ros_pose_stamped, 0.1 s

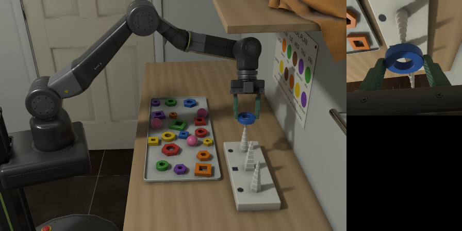R 706 -249 977, -16 -41 -90, 93 -36 0, 59. Base. Camera 154 -1232 1619, 25 83 -50, 95 -30 -3
pose: {position: {x: 0.7058, y: -0.2490, z: 0.9771}, orientation: {x: 0.803, y: 0.552, z: -0.185, w: 0.129}}
gripper: {position: 0.0593}
base: {forward: 0.0000, left: 0.0000, turn_left: 0.000}

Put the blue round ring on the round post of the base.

pose: {position: {x: 0.7059, y: -0.2483, z: 0.9552}, orientation: {x: 0.803, y: 0.552, z: -0.185, w: 0.129}}
gripper: {position: 0.0460}
